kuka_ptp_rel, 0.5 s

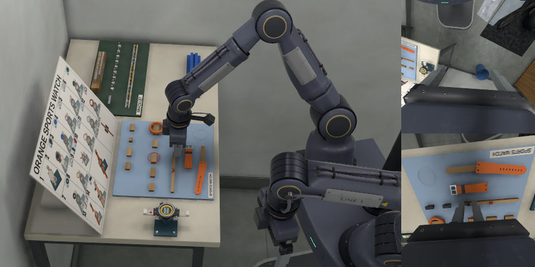R joints 11 32 0 97 -26 50 21, 478 -305 44, 0 0 -100, 26 97 0, 18. L joints -20 8 0 86 -19 93 19, 400 197 321, 0 0 -100, 0 100 0, 110. Torso joints 540. Base. Camera 763 766 1384, -21 -63 -75, -97 25 6

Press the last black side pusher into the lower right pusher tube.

R: PTP_REL {A1 0.26, A2 1.21, A3 -0.35, A4 0.33, A5 -0.37, A6 -1.62, A7 0.25}
R: GRIP(18.5)
